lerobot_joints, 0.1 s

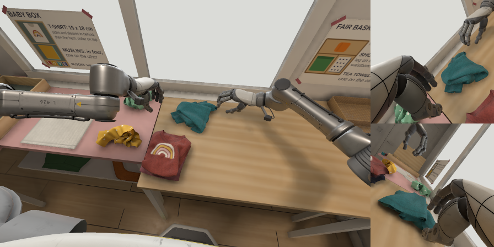R joints 47 43 -47 79 125 -44 -71, 690 -89 920, 12 55 -83, 18 81 56, 39, tips 14 23 134, 25 78 135, 6 79 135, -11 79 131. L joints 53 73 -70 138 31 -58 72, 559 196 1032, 10 -6 -99, -93 35 -11, 36, tips 14 -25 134, 25 -77 135, 6 -77 135, -11 -78 131. Torso joints 793. Base. Head 9 52. Camera 132 12 1485, 61 9 -79, 15 -99 0
{"right_j1.pos": 46.5, "right_j2.pos": 42.5, "right_j3.pos": -47.1, "right_j4.pos": 79.3, "right_j5.pos": 125.3, "right_j6.pos": -44.2, "right_j7.pos": -71.0, "right_grip.pos": 38, "right_thumb_x.pos": 14.1, "right_thumb_y.pos": 23.3, "right_thumb_z.pos": 133.7, "right_index_x.pos": 24.7, "right_index_y.pos": 78.5, "right_index_z.pos": 135.4, "right_middle_x.pos": 6.2, "right_middle_y.pos": 79.0, "right_middle_z.pos": 134.8, "right_ring_x.pos": -11.4, "right_ring_y.pos": 79.3, "right_ring_z.pos": 131.3, "left_j1.pos": 52.9, "left_j2.pos": 73.3, "left_j3.pos": -69.9, "left_j4.pos": 137.6, "left_j5.pos": 30.6, "left_j6.pos": -58.4, "left_j7.pos": 71.9, "left_grip.pos": 35, "left_thumb_x.pos": 14.3, "left_thumb_y.pos": -24.6, "left_thumb_z.pos": 134.4, "left_index_x.pos": 24.8, "left_index_y.pos": -76.8, "left_index_z.pos": 135.1, "left_middle_x.pos": 6.3, "left_middle_y.pos": -77.0, "left_middle_z.pos": 135.1, "left_ring_x.pos": -11.4, "left_ring_y.pos": -77.5, "left_ring_z.pos": 131.3, "t1.pos": 792.8, "forward.pos": 0.0, "left.pos": 0.0, "turn_left.pos": 0.0, "pan.pos": 8.6, "tilt.pos": 51.6}

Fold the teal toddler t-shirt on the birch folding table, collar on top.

{"right_j1.pos": 46.5, "right_j2.pos": 41.1, "right_j3.pos": -46.4, "right_j4.pos": 77.3, "right_j5.pos": 126.2, "right_j6.pos": -45.6, "right_j7.pos": -73.5, "right_grip.pos": 38, "right_thumb_x.pos": 14.2, "right_thumb_y.pos": 22.9, "right_thumb_z.pos": 133.8, "right_index_x.pos": 24.6, "right_index_y.pos": 78.4, "right_index_z.pos": 135.4, "right_middle_x.pos": 6.3, "right_middle_y.pos": 79.3, "right_middle_z.pos": 134.9, "right_ring_x.pos": -11.4, "right_ring_y.pos": 79.1, "right_ring_z.pos": 131.3, "left_j1.pos": 52.9, "left_j2.pos": 73.4, "left_j3.pos": -69.9, "left_j4.pos": 137.7, "left_j5.pos": 30.6, "left_j6.pos": -58.5, "left_j7.pos": 72.0, "left_grip.pos": 34, "left_thumb_x.pos": 14.5, "left_thumb_y.pos": -25.0, "left_thumb_z.pos": 133.6, "left_index_x.pos": 24.8, "left_index_y.pos": -76.7, "left_index_z.pos": 135.0, "left_middle_x.pos": 6.9, "left_middle_y.pos": -77.4, "left_middle_z.pos": 135.6, "left_ring_x.pos": -11.4, "left_ring_y.pos": -77.5, "left_ring_z.pos": 131.2, "t1.pos": 792.9, "forward.pos": 0.1, "left.pos": -0.1, "turn_left.pos": 0.0, "pan.pos": 8.6, "tilt.pos": 51.6}
